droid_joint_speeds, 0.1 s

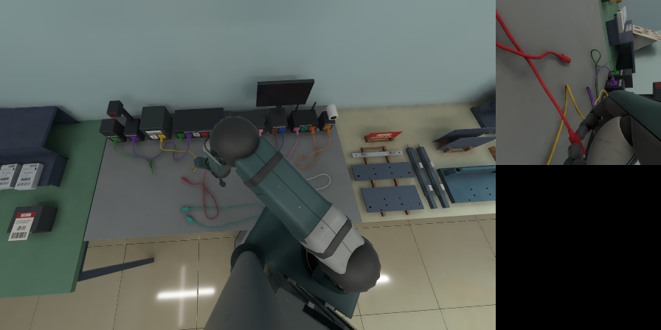R joints -78 64 105 -36 -52, 192 557 51, 53 22 -82, -46 89 -5, 2, tips 18 34 107, 19 56 108, 6 45 63. Torso joints 778. Base. Head 31 69. Camera -12 202 903, 31 19 -93, 52 -85 0

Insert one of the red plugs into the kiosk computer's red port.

[0.03, -0.07, -0.10, 0.24, -0.13, 1.00, 0.000, 0.000, 0.000, 0.000, 0.000, 0.000, 0.000, 0.000, 0.000, 0.001, 0.000, 0.000, 0.00, 0.00, 0.00]
